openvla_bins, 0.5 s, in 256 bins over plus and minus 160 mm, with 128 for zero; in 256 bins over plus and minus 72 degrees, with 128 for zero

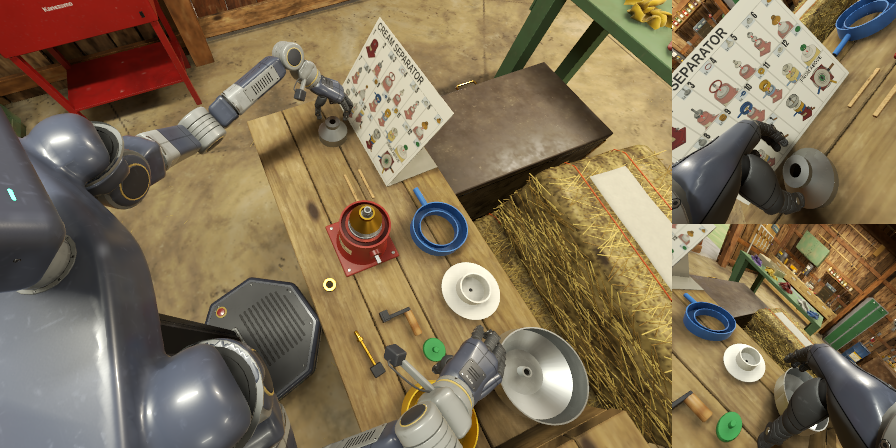R 244 249 596, 21 24 95, 77 -64 -1, 96, tips 15 -12 123, 21 106 124, 4 106 125, -13 107 122, -28 104 102. L -12 -353 986, 1 40 92, -100 4 -1, 68, tips 15 -5 125, 23 -88 126, 7 -88 125, -10 -41 66, -22 -39 59. Base. Camera 864, -1 -40 -92

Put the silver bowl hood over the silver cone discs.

128 128 128 128 128 128 255 128 128 128 128 128 128 128 128 128 128 128 128 128 128 128 128 135 145 128 128 128 181 128 128 128 128 128 128 128 128 128 128 128 128 128 128 128 128 128 128
